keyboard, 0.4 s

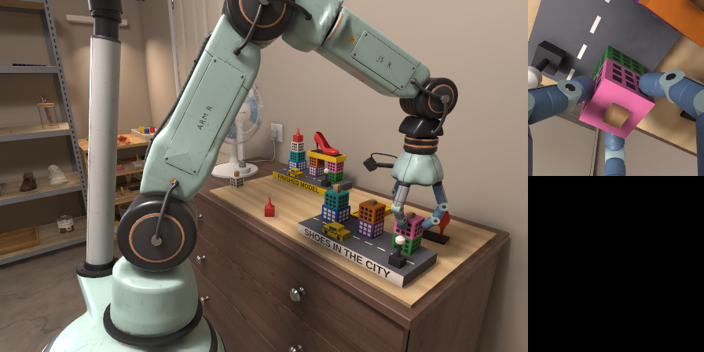R 303 290 592, 0 100 0, 79 0 61, 42, tips 0 -27 145, 26 14 146, -27 14 146. Base. Camera 1275, 0 30 95, 100 1 0

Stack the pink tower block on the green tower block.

> r19 z13 thumb 0 -9 2 index 11 6 1 middle -11 6 1
